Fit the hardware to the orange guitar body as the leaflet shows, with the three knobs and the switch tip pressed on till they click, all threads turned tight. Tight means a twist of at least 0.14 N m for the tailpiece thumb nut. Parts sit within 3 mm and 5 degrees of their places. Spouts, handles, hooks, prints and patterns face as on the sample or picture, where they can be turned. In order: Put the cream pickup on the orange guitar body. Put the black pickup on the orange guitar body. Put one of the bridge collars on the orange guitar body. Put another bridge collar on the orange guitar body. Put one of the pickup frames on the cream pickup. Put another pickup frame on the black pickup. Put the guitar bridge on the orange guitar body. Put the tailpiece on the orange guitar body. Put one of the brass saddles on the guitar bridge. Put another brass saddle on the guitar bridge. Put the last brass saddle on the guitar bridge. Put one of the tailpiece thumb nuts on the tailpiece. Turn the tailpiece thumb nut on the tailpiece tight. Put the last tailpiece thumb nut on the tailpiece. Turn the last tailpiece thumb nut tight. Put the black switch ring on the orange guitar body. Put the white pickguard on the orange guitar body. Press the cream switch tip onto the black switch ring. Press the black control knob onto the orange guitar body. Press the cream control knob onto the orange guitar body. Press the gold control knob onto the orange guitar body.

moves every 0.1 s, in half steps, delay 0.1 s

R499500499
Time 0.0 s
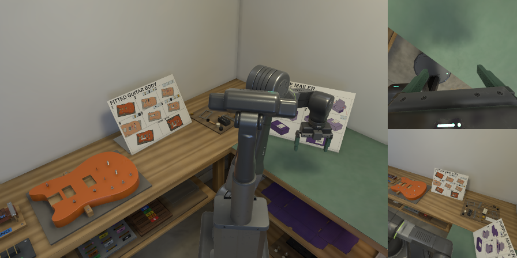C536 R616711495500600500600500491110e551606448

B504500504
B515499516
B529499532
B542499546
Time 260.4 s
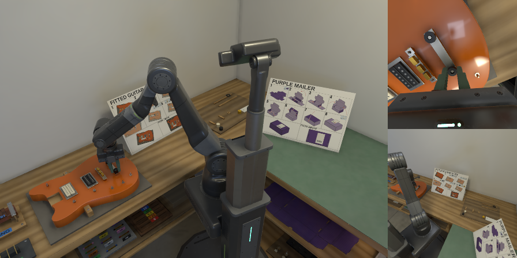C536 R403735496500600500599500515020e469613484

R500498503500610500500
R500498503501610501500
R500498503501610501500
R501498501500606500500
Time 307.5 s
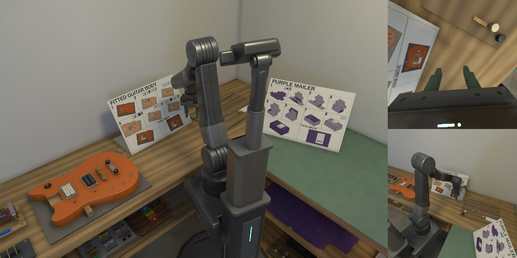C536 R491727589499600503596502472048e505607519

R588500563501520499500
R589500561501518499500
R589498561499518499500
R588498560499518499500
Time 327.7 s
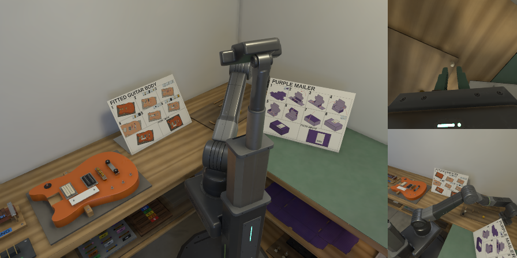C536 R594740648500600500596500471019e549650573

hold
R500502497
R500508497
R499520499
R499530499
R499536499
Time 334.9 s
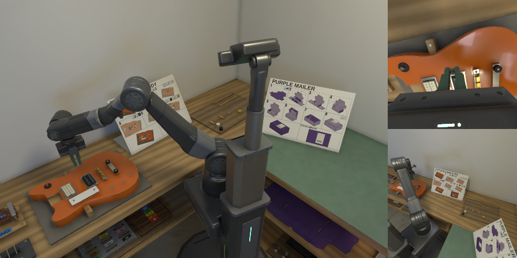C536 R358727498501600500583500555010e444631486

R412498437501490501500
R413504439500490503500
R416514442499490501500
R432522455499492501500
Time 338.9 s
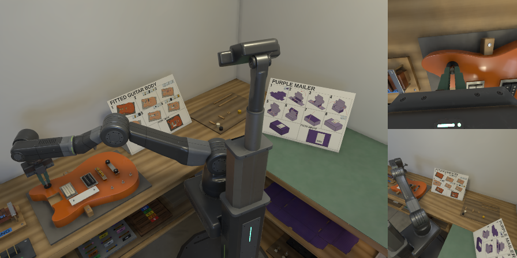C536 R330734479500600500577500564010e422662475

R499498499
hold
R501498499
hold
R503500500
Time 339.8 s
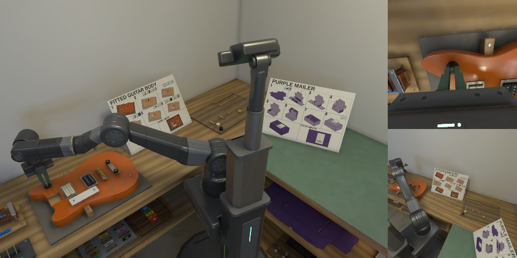C536 R330735479500600500577500564010e422663475

hold
hold
hold
R501508501
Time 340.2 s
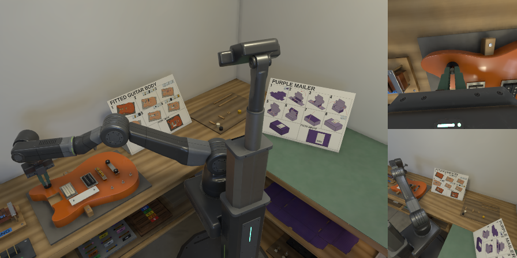C536 R330735479500600500577500564010e422663475

R501512501
R501514501
R501514501
hold
R501516501
hold
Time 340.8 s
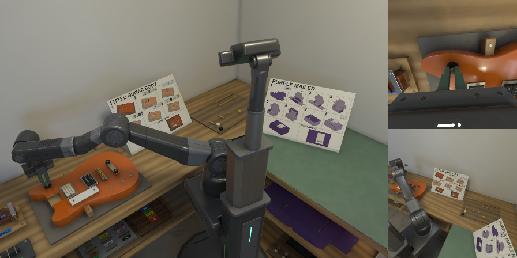C536 R330736479500600500577500564010e422663475

hold
R501512501
R501508501
hold
R501506501500500500510
R501506501500500500508
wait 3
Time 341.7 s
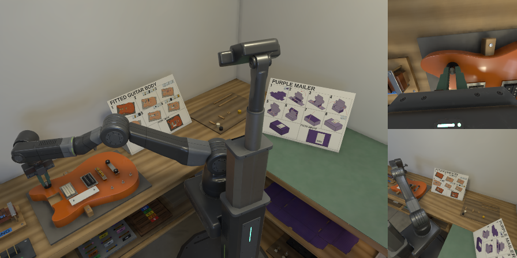C536 R330736479500600500577500564018e422663475

hold
R503492500
R503474500
R503456500
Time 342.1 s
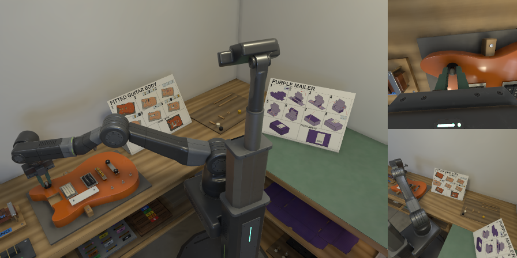C536 R330736479500600500577500564018e422663475

R504452501
R508462503
R524480513
R546492525
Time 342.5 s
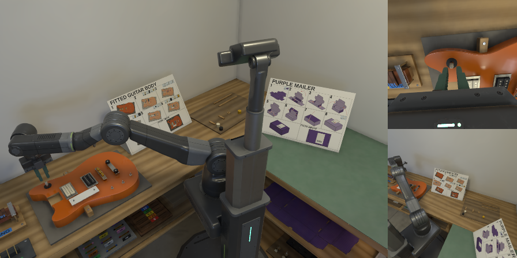C536 R331727479500600500577500564018e423660475

R571496540
R590496550500500500512
R597498554
R597500551
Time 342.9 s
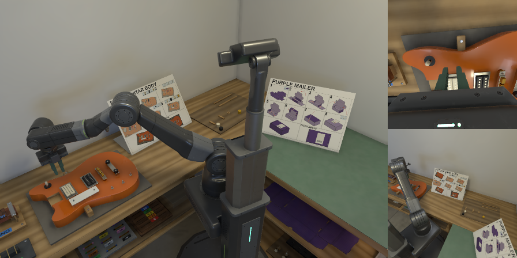C536 R347727488500600500577500564018e434643480

R595500553
R597498554
R597498554
R595498553
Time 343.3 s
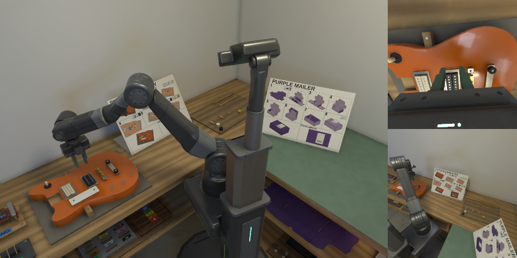C536 R368727500500600500577500564030e448628485

R595498553500502500500
R595498553
R598498553
R597498554
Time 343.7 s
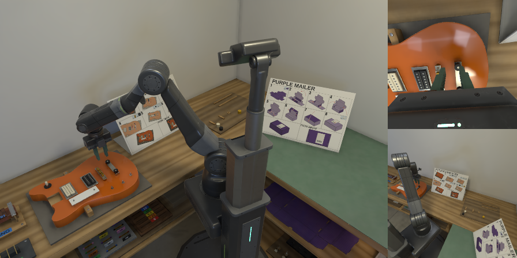C536 R388727512499600500577501564030e461618491

R595498553
R595498553
R595498553
R595500553
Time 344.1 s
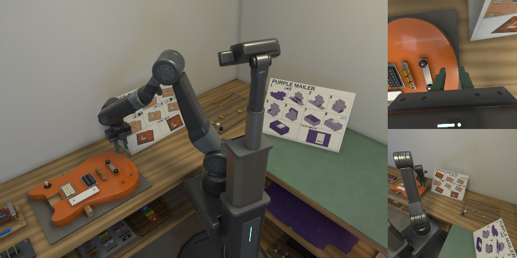C536 R409727524499600500577501564030e475611495

R595500553
R595498553501502499500
R595498553
R595498553
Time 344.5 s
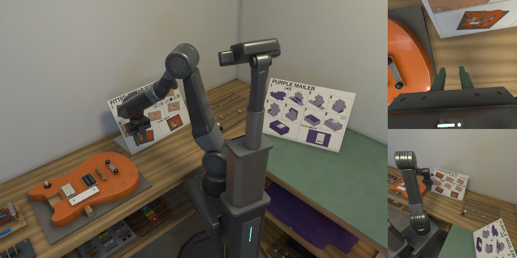C536 R427727534499600500578501563030e487607498

R595498553
R597500554
R597500554
R595498553
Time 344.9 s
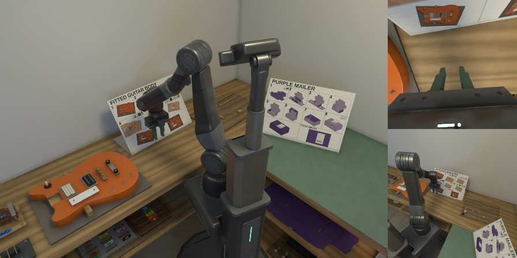C536 R451727547499600500578501563030e497604500

R594498554
R594500554
R594500554
R594500554
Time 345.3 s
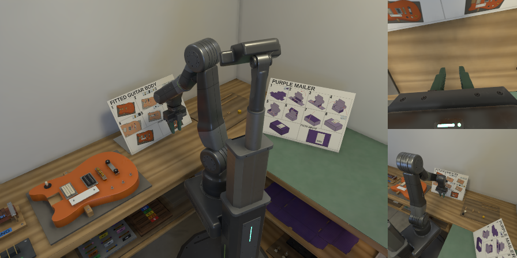C536 R471727558499600500578501563030e504603501

R594498554500502497500
R595498556
R595498556
R595500556501500499500
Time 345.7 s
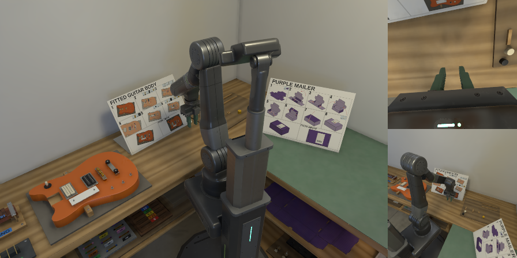C536 R492727570500600499578501562030e508603505

R594500554
R594502554
R595510556
R591524554
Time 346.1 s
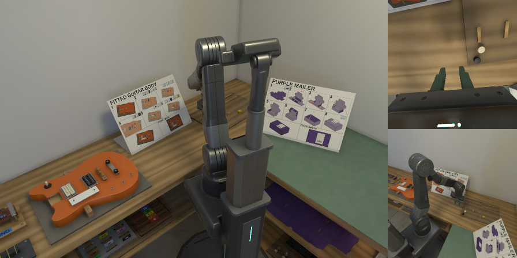C536 R513727581499600500578501562030e512605513

R577542545
R559554535
R532546519
R510528507
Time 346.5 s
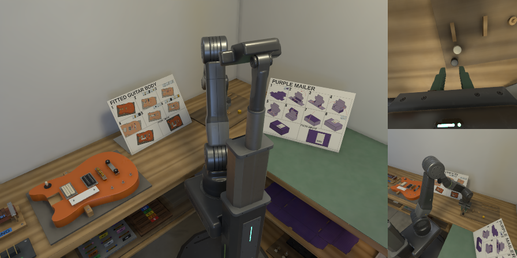C536 R528737590500600499578501562030e515609528

R501510501
R500502500
hold
hold
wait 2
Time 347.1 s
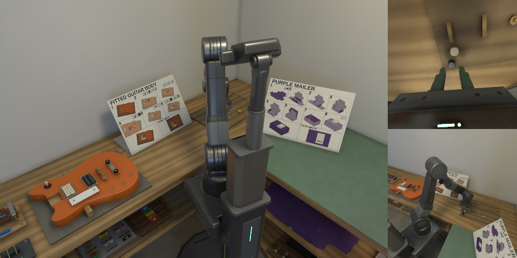C536 R529739591500600500578500562030e516611531

R497498497
hold
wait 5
R500504497
R500510497
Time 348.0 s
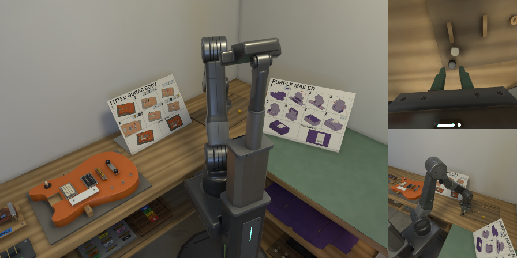C536 R528739591500600500578500562030e516611531

R499522499
R499532499
R500536497
R500534497
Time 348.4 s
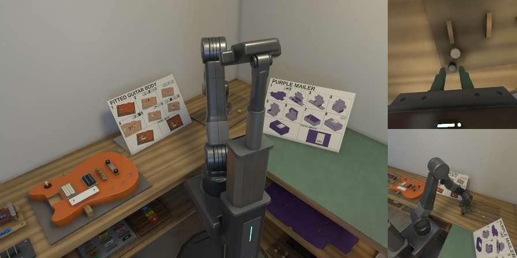C536 R528745591500600500578500562030e515612535

R500526497
R499514499
hold
hold
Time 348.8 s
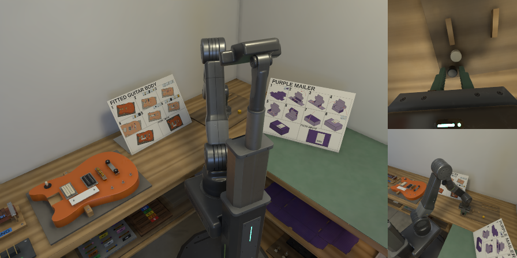C536 R528750591500600500578500562030e515615540

R500498497
hold
R500500497500500500470
hold
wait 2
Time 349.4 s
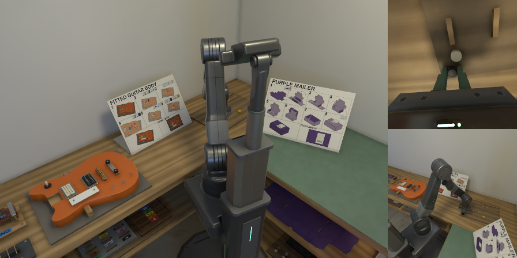C536 R528750590500600500578500562021e515615540

R499496499
R499486499
R499472499
R499446499
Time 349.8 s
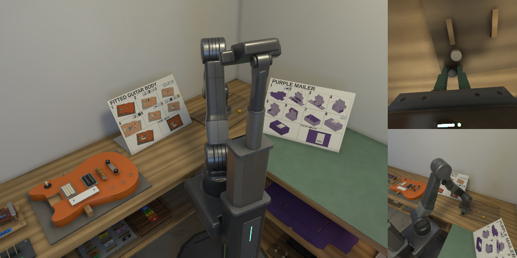C536 R528748590500600500578500562021e515614539

R496420496
R483414480
R464422463
R442448445
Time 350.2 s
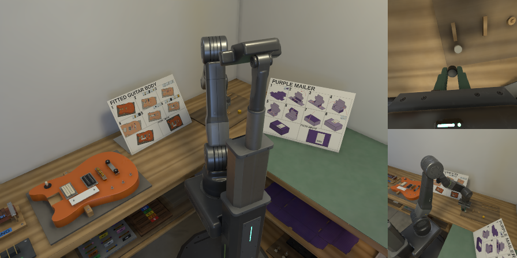C536 R525732588500600500578500562021e515608526

R429476432
R424494426
R421498426
R421500426
